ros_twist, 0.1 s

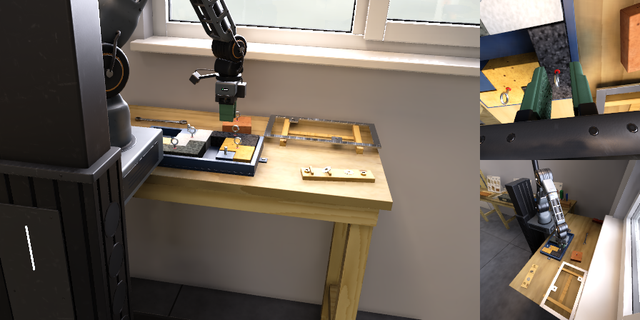R 380 -226 95, 0 -1 -100, 100 0 0, 24. Base. Camera -794 -443 497, 90 14 -41, 17 -99 4

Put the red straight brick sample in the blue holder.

twist: {linear: {x: 0.091, y: 0.249, z: 0.009}, angular: {x: 0.07, y: -0.01, z: -0.08}}
gripper: {position: 0.024}
cmd_vel: {linear: {x: 0.000, y: 0.000}, angular: {z: 0.00}}
